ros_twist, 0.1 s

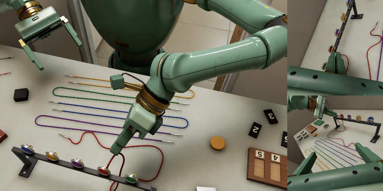R 462 -26 191, 41 80 -45, 85 -50 -13, 110. L 638 233 162, 65 -34 -68, -76 -24 -61, 3. Camera 843 385 699, -54 -23 -81, -39 92 0

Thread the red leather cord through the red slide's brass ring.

right_twist: {linear: {x: 0.000, y: 0.000, z: 0.000}, angular: {x: 0.00, y: 0.00, z: 0.00}}
right_gripper: {position: 0.110}
left_twist: {linear: {x: -0.005, y: 0.003, z: -0.007}, angular: {x: 0.00, y: 0.00, z: 0.00}}
left_gripper: {position: 0.004}
